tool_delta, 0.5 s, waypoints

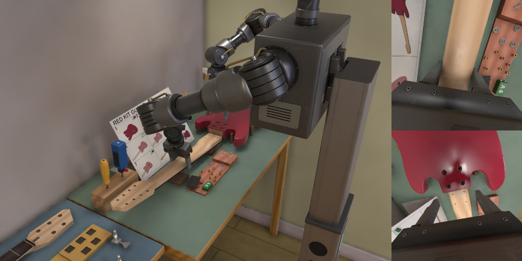R 90 804 1563, 0 100 0, 85 0 -53, 85. L -71 898 1300, 13 97 20, 86 0 -51, 65. Base. Camera 951, -1 49 87, 100 1 0

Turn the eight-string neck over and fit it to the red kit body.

R500500500 L512500502500499500490 B500500500
